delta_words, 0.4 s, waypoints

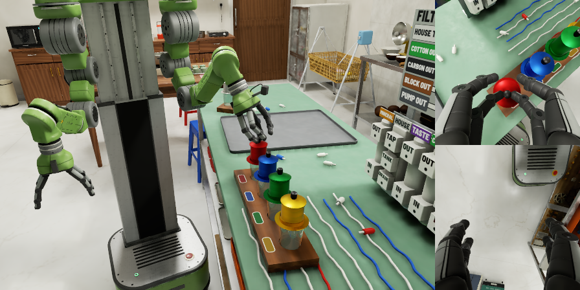R -478 519 797, 0 100 0, 92 0 40, 126, tips 18 -74 147, 18 74 147, -18 74 147, -18 -74 147. L 122 397 912, 42 87 -27, -54 0 -84, 30, tips 19 23 147, 18 -23 147, -18 -13 149, -18 13 149. Base. Camera 579, -2 42 91, 100 4 0

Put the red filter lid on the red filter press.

R right 0 L right 1 up 2 open 5t500503500i500497500m500497499r500503499 B500500500
